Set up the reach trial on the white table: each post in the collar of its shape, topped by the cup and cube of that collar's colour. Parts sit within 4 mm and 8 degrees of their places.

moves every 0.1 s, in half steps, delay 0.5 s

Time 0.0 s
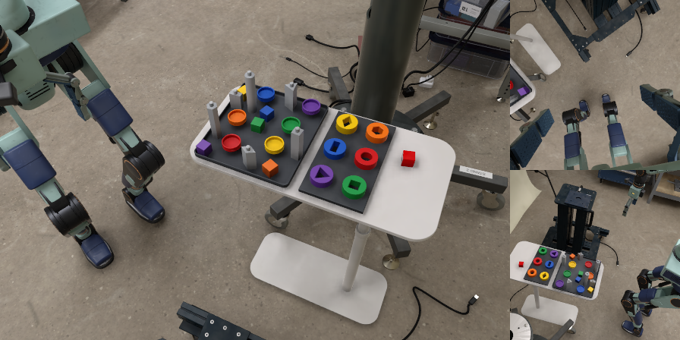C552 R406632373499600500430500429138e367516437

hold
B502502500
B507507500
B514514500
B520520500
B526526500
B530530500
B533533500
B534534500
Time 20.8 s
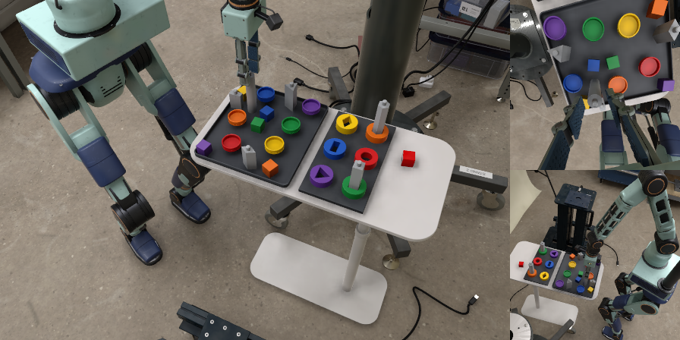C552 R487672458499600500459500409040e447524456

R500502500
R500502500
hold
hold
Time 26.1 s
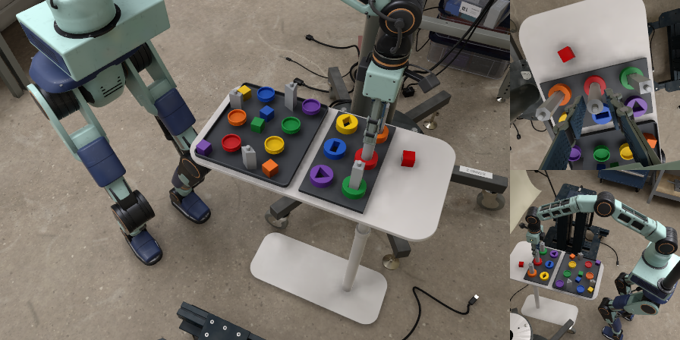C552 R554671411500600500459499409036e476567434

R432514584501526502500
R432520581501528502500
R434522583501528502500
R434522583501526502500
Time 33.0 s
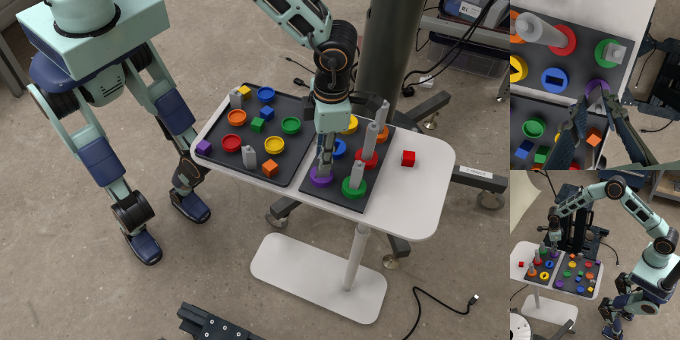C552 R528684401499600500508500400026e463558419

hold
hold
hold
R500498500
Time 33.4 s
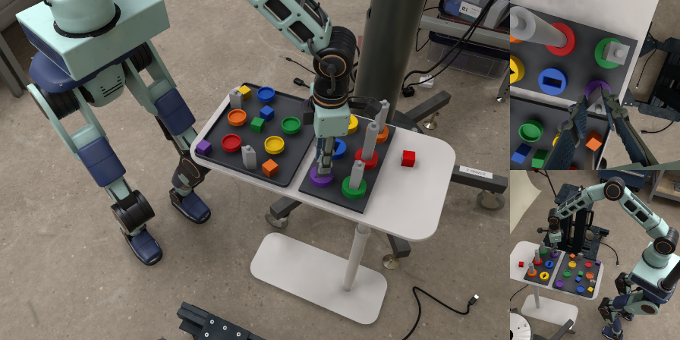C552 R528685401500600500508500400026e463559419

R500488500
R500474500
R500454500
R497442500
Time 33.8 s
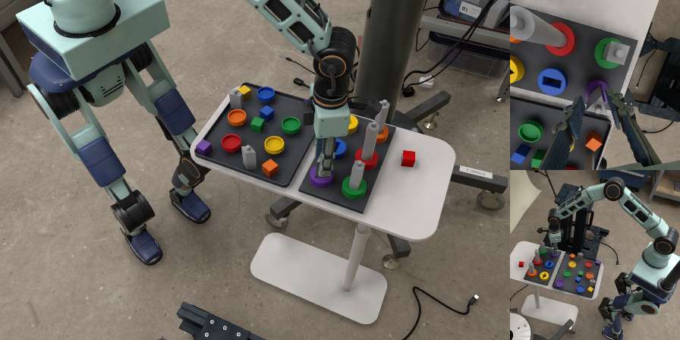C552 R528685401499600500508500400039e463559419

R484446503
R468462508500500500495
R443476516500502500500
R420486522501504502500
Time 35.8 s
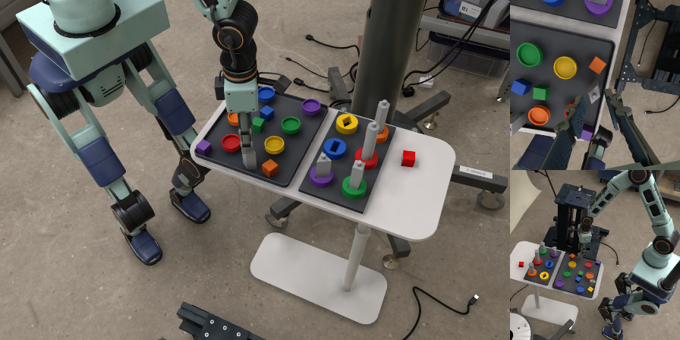C552 R487677411500600500502500400034e443533425

R500536500500502500500
R500532500
R500526500
R500520500
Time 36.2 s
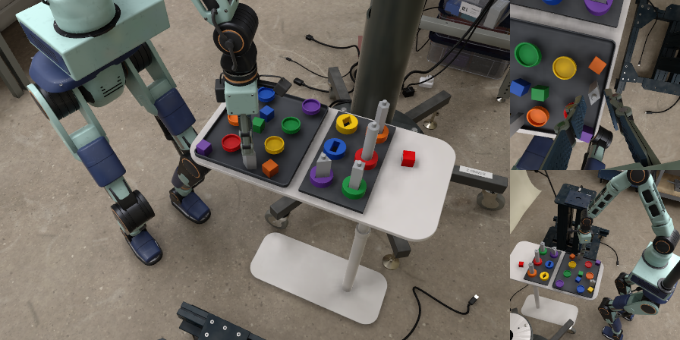C552 R487681412499600500502500400034e445535425

R500514500
R500508500500500500466
hold
R499504498
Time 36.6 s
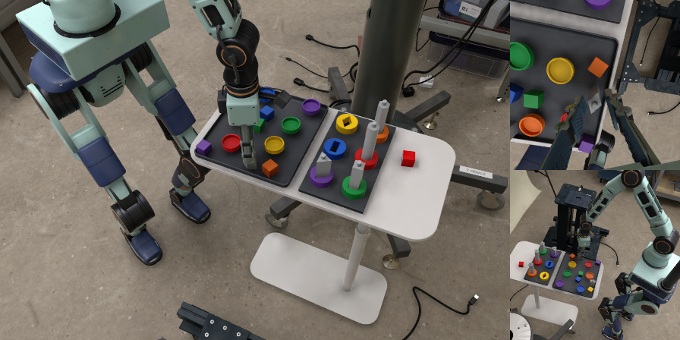C552 R487687412499600500501500400034e448538423

hold
hold
hold
R498502501
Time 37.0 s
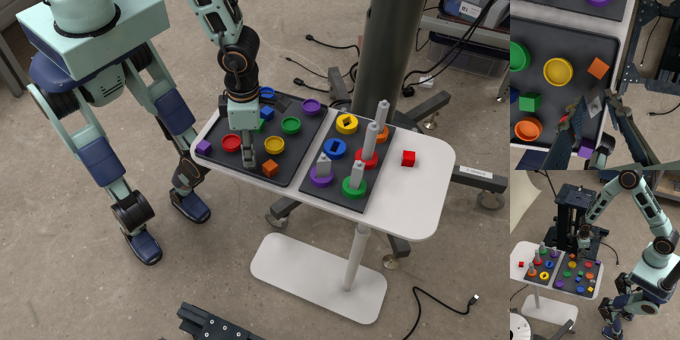C552 R487690412499600500501500400025e450540422

hold
hold
R500490500
R505474503
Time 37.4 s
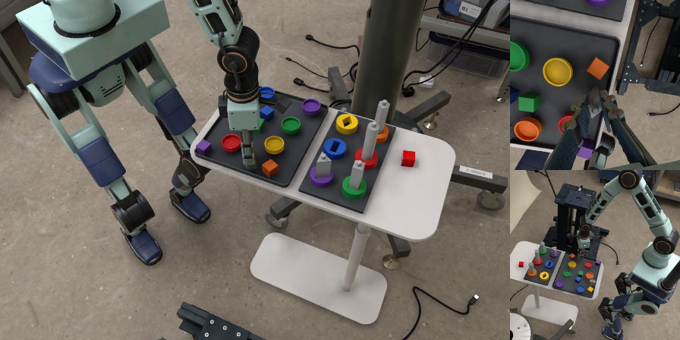C552 R487690412499600500501500400018e450541422

R522458511500508500500
R539450520500516500500e489478522
R549458525500524500500
R549472522500530500500
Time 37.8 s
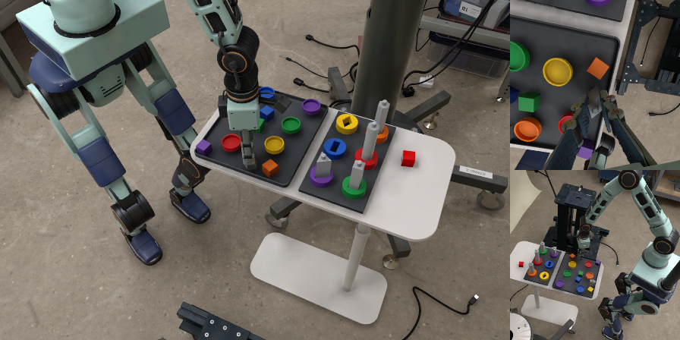C552 R487689412499600500501500400018e450540423

R545482520500534500500
R541486518502534499500
R541488518502534499500
R542490520500536500500
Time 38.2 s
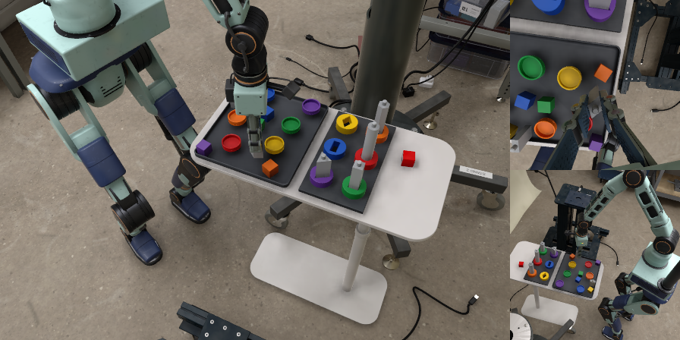C552 R494680415499600500490500400018e448536427

R542492520500536500500
R542492520499536498500
R542494520499534498500
R544494519499534498500
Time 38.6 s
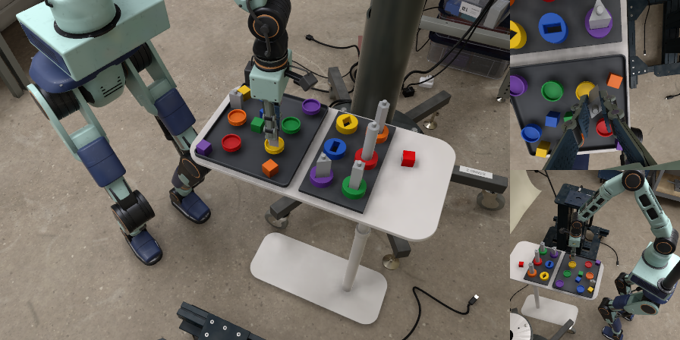C552 R502677419499600501468500405018e451536431

R544494519500536500500
R541494518500536500500
R542496520500536500500
R542496520499536498500
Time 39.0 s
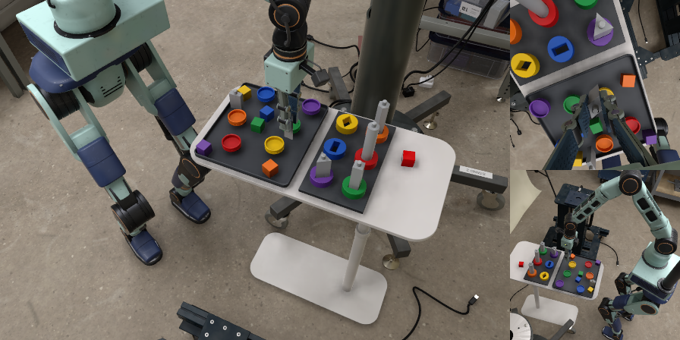C552 R512675423499600500441500419018e458538438

R542498520500534497500
R542498520502534499500
R544498519500536500500
R542500520500536500500
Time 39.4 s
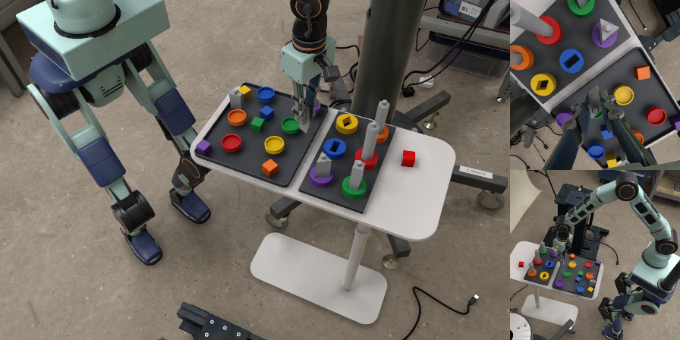C552 R521674427499600500422499438018e463541443

R545500523500534500500
R546502522499532498500
R553508524499528498500
R553514524500522500500
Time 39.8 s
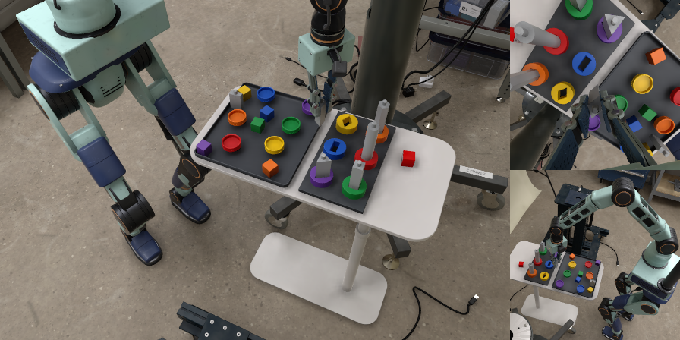C552 R531673431499600500408499461018e468544448

R538518518502512499500
R519518510500504497500
R505510503
R503502500
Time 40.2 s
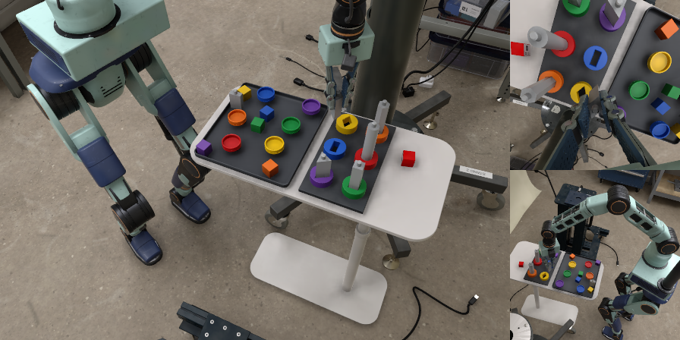C552 R541674436499600500401499484018e474551453

hold
hold
R499508498
R499518498
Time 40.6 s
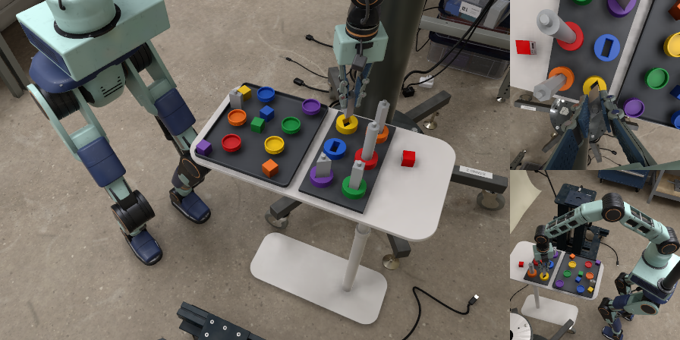C552 R546678439500600500400500490018e477556455

R500524497
R500524497
R499524498
R500522500
R500522500
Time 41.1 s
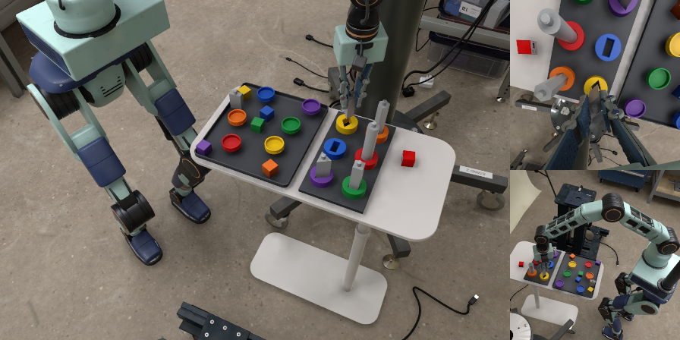C552 R547678439500600500401500490018e477556455

R502522499
R502516499
R502510499
hold
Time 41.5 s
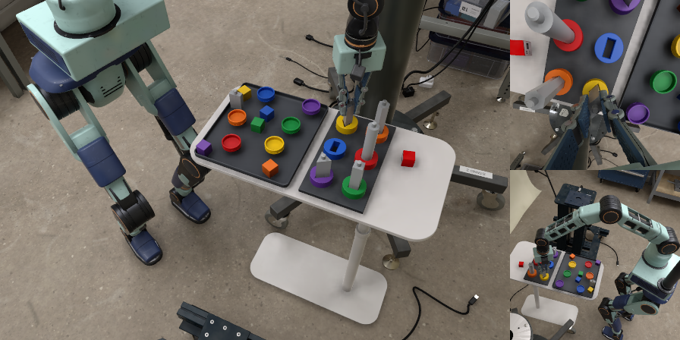C552 R546684438500600500401500490018e479560454

hold
R500502500500500500513
hold
hold
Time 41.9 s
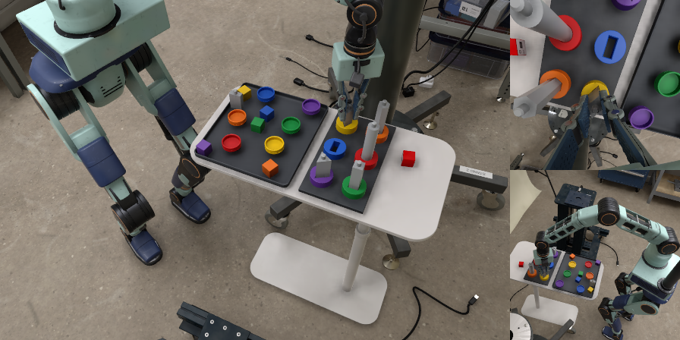C552 R546688438500600500400500490018e480562454

hold
R500498500
R500486500
R500470500
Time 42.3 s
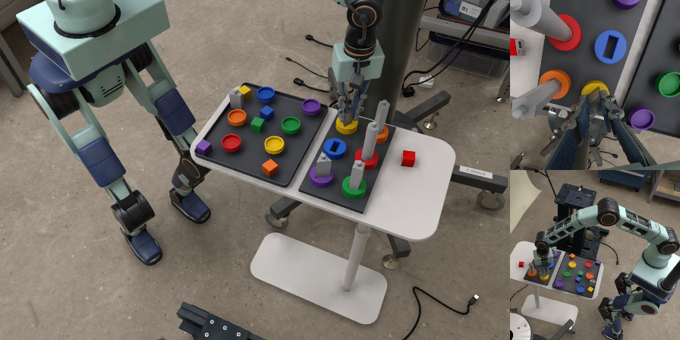C552 R546688438500600501400500490026e480563453

R498444501
R493426504
R471424508498504501500
R444438517500508503515
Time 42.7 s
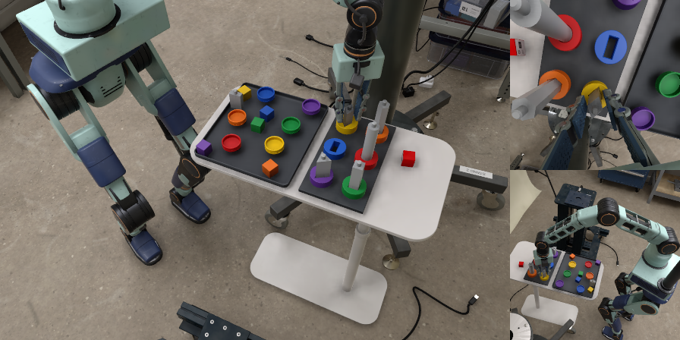C552 R546688438500600500400500490031e480562454

R423460527501512502500
R409478531500518500500
R400492533500524500500
R397502532500526503500
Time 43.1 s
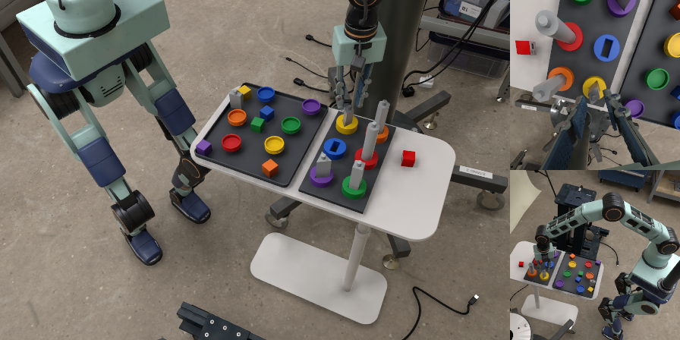C552 R545675439500600500400500490031e477555455

R400510533501524504500
R401514534500524503500
R403516533501524502500
R403518533501524502500
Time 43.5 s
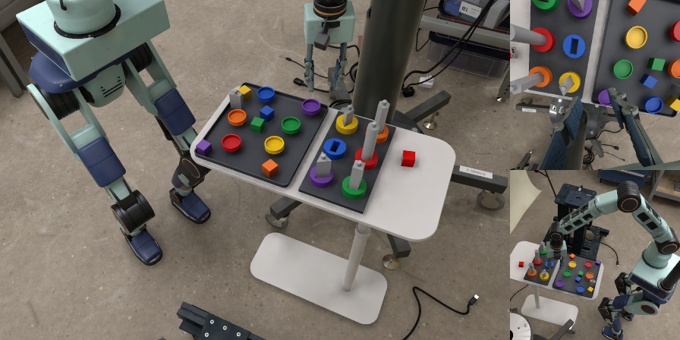C552 R525667445501600500400501504046e463536460

R403522530500524503500
R404526532500522503500
R416530527501516502500
R434530520500510500500
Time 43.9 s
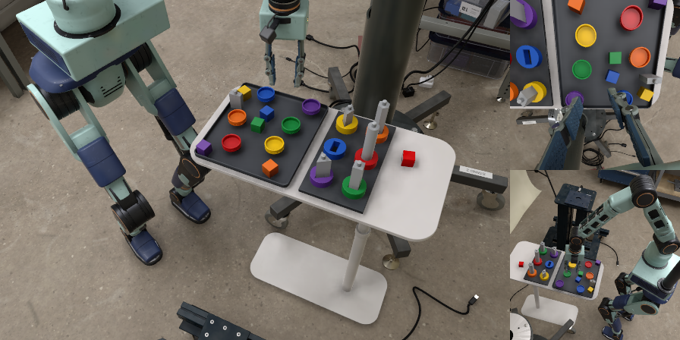C552 R503670453500600500403500522046e454528465

R459528513
R478522508
R493512504
R498504501501500502500
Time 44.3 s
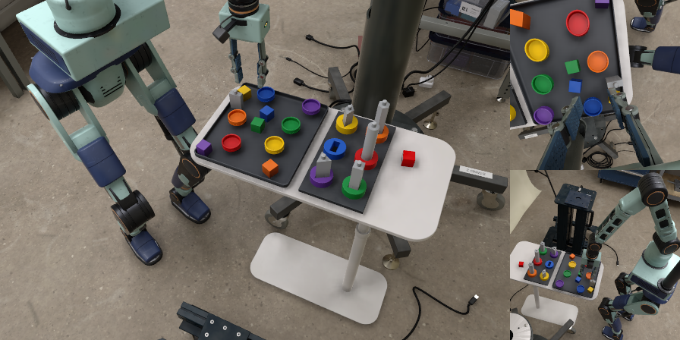C552 R483675459500600500407500537046e450525468

hold
hold
R500510500
R500520500
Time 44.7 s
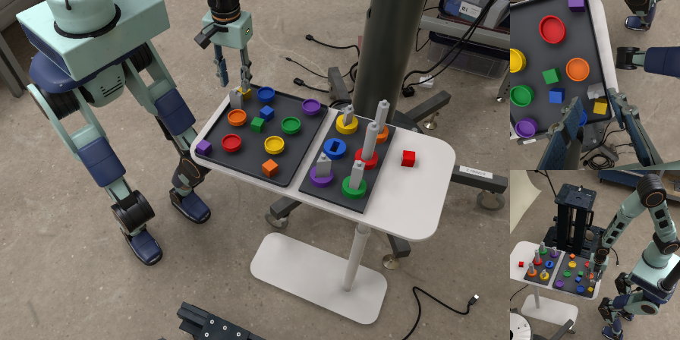C552 R477680461500600500408500539046e452526468

R500530500
R500536500500502500500
R500534500
R500526500
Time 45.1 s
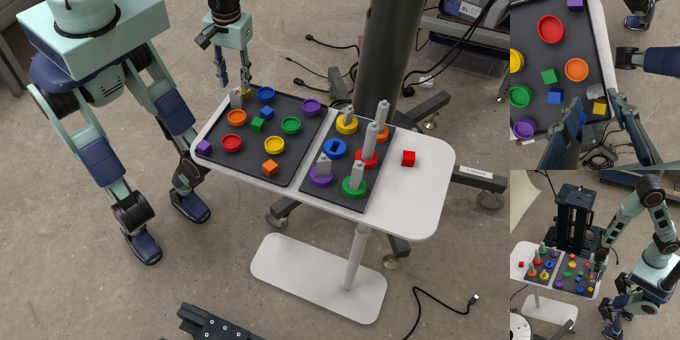C552 R477680461500600500408500539046e452526468

R500518500
R500510500500500500460
R502506499500500500460
R500504500500500500460
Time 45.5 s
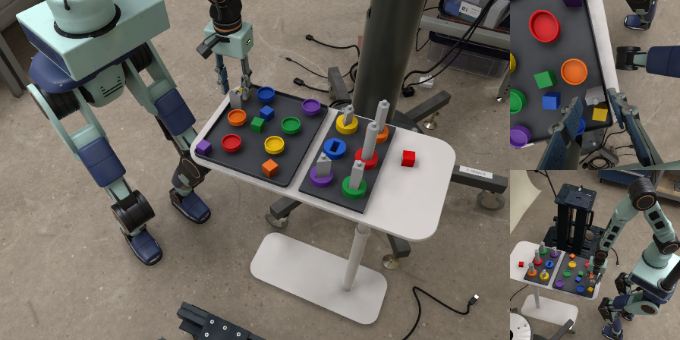C552 R477688461499600500408499540046e459532466

R500502500500500500460
hold
hold
hold
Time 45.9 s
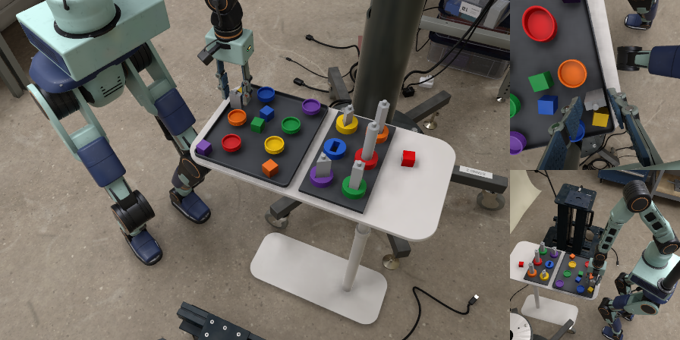C552 R477691461499600500408499540041e461534465

hold
R502486499
R506472495500498500500
R523456484500492500500
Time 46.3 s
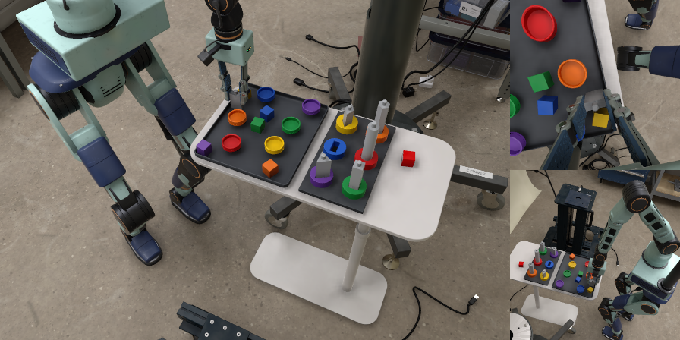C552 R477691461499600500408499540030e462534465

R541450471500484500500
R549458465500474500500
R547474466500468500500e493494475
R544482469500466500500e500502472
R543486470499464498500e503504472
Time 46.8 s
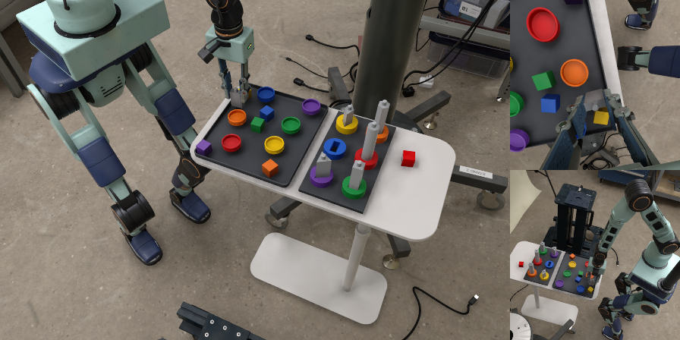C552 R478687461499600500408499539030e457530466

R540490470499464498500e504506473
R541490471500462500500
R541492471500462500500
R541494471500464500500
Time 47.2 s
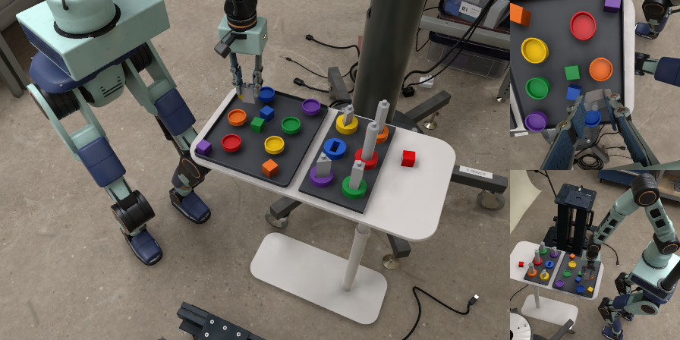C552 R488679453499600500402499520030e455528461

R543494470499464498500
R543494470499464498500
R541494471502462499500
R541496471502462499500
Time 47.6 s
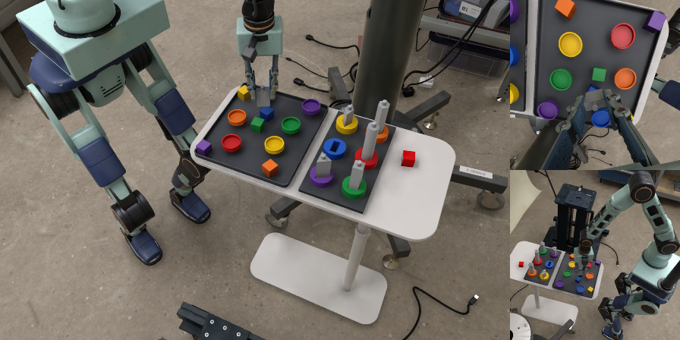C552 R496677448499600500400499495030e455530457

R541496469500464500500
R543496470499464498500
R541498471499464498500
R540498470500464500500
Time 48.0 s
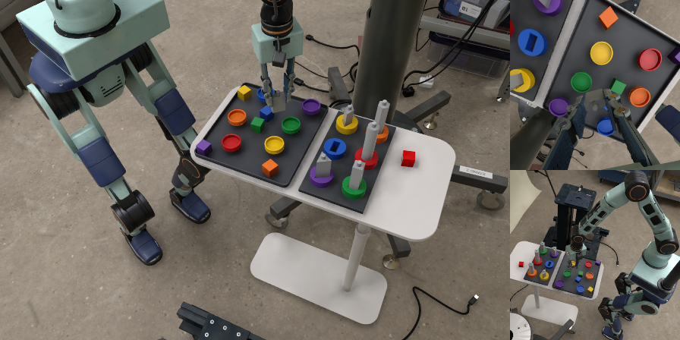C552 R507675441499600500406499465030e458533450

R543498470500462500500
R543500470500464500500
R544500469499464498500
R546502468500466497500
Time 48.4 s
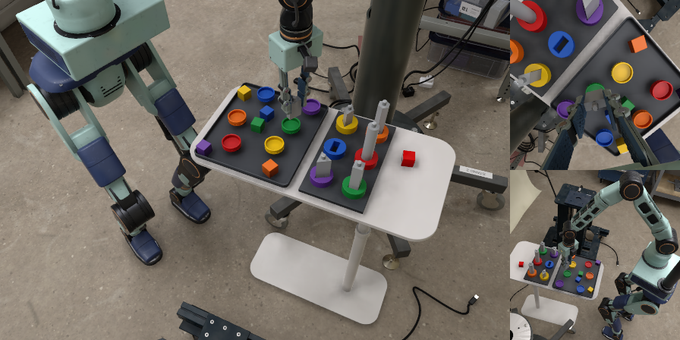C552 R516675434500600500420500440030e460538444

R550508464499470498500
R553514464500478500500
R538518474500488500500
R519518485
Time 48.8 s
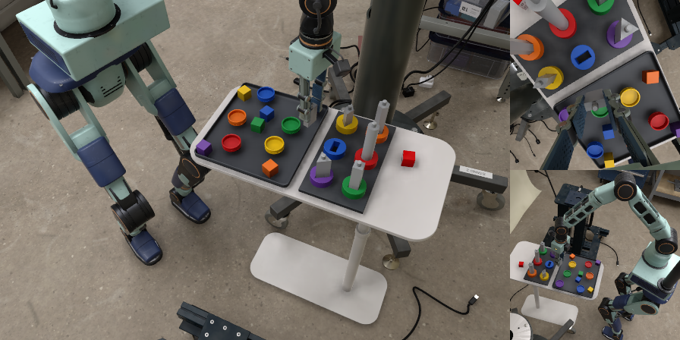C552 R525674428499600500439499421030e464544438

R507510496
R503504500
hold
hold
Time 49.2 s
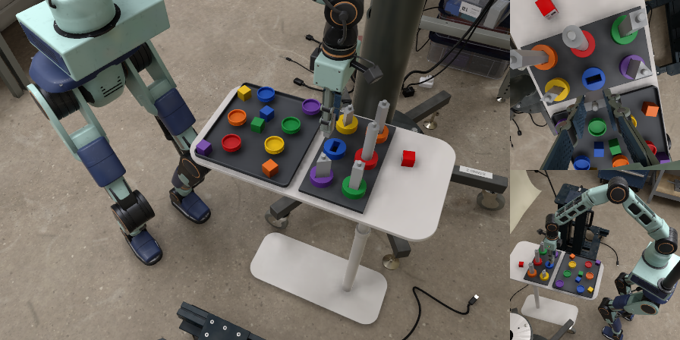C552 R536676420499600500456500410030e468553433

R500508500
R500518500500498500500
R500524500
R500524500
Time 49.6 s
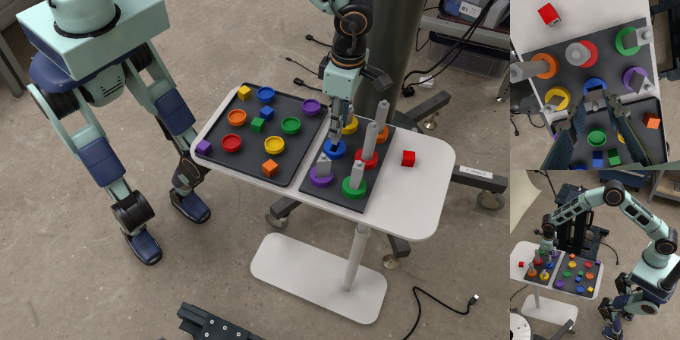C552 R537679419500600500457500410030e469555433

R500524500
R500524500
R500522500
R500520500
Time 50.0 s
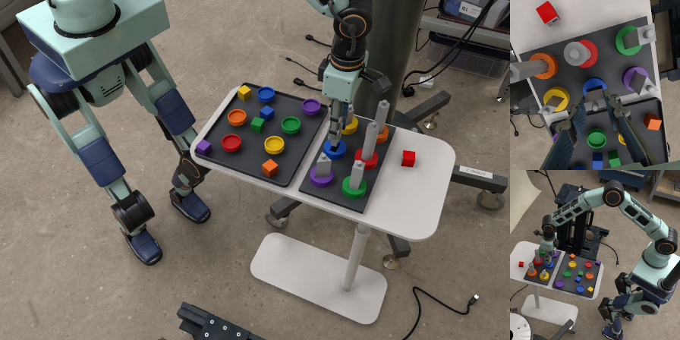C552 R537681419499600500457500410030e470557432

R500516500
R500510500
hold
hold
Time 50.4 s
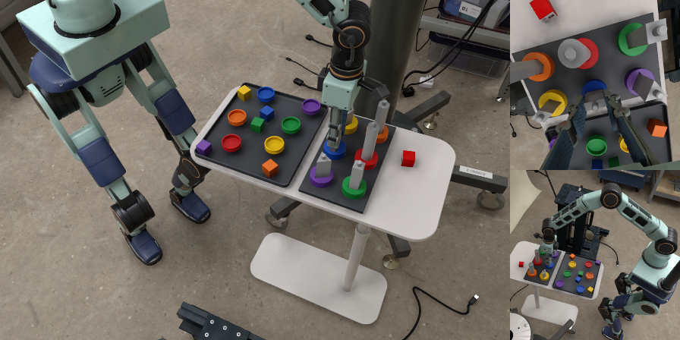C552 R537686419499600500457500410030e471559432

R500502500500500500513
hold
hold
hold
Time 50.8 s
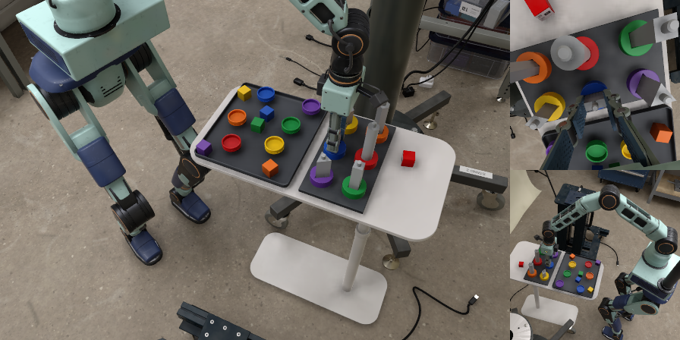C552 R537689419500600500457500410030e472561432

R500492500
R500482500
R498466501
R495446504
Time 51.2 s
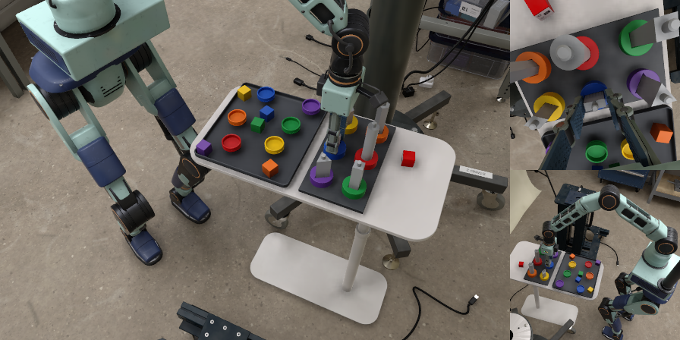C552 R537690419499600500457500410044e473561432

R482442512501496502518
R465452526501488502500
R447472543500480500500
R434490555500472500500
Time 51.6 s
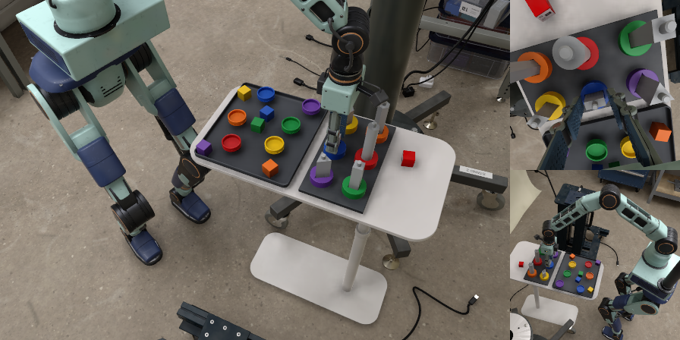C552 R537687419500600500457500410044e471558432

R427510560501468502500
R429526556501468502500
R440536547500472503500
R458544534498480501500
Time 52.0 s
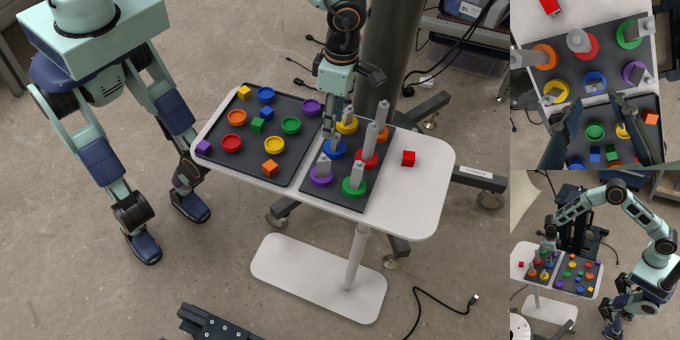C552 R532676423500600500463500407056e465547435

R475544520501488502500
R488534507
R498518501
R501508502
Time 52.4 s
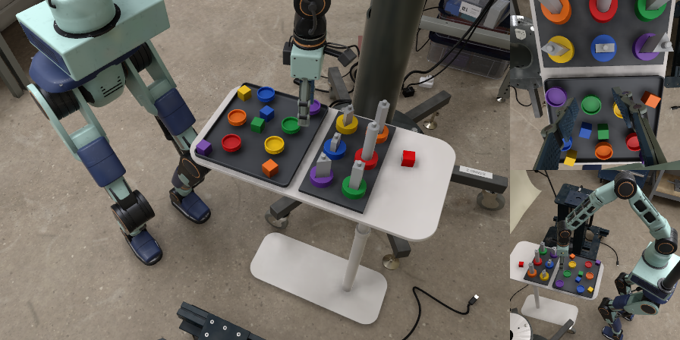C552 R516679435500600500485500401062e461541438

hold
hold
R500504500
R500512500
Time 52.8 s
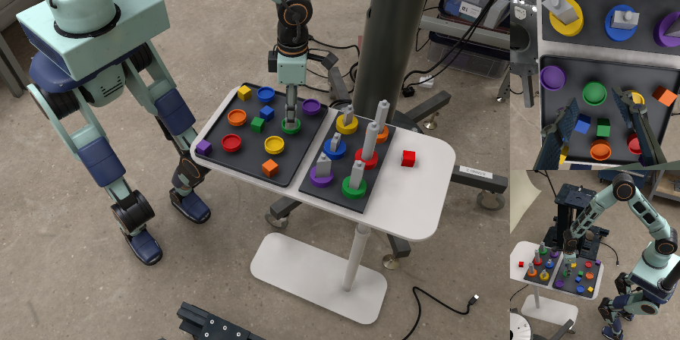C552 R512687439499600500493500400062e464544438

R500518500e508512494
R498522501e509514495
R498522501e510514500
R501516502e508510501
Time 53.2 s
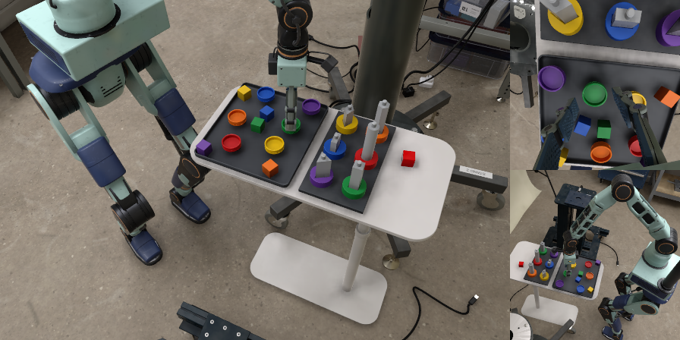C552 R512688439499600501493500400062e464544438

R503510500e506506501
R500508500499500498460e503504500
R499504498499500498460e502502499
R499502498500500500460e502502499
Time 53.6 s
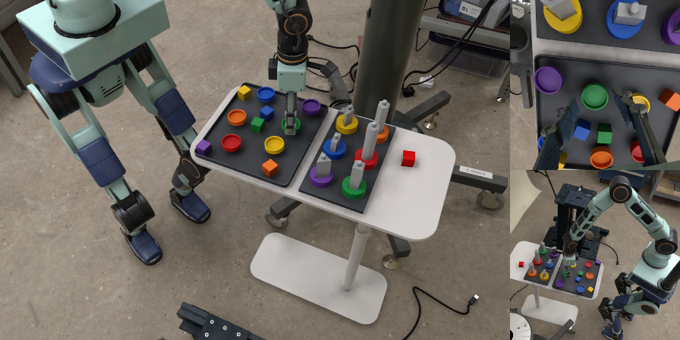C552 R512692439499600501493501400062e466546437

R500502500500500500460
R500502500500500500490
R500502500500500500490
R500502500500500500490
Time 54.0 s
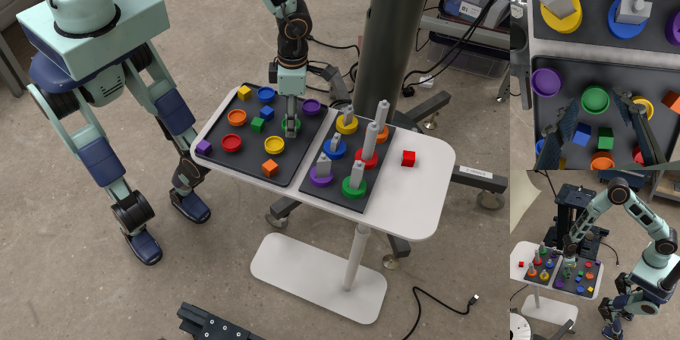C552 R512694440500600500493500400052e467548437

hold
hold
hold
R502490496
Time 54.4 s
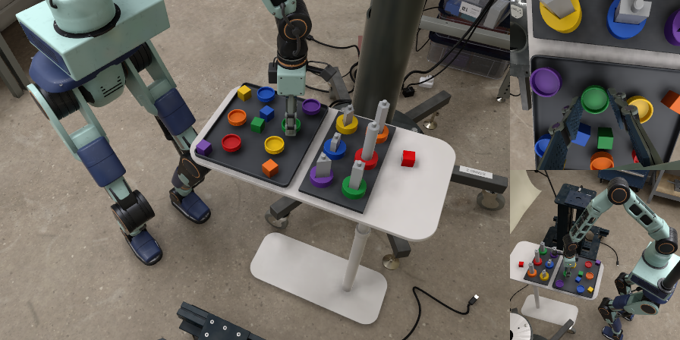C552 R512694439500600500492500400045e467548437

R508476488
R521458469
R535448451
R543444436
R548442429
R550444425
R552448424500500500500
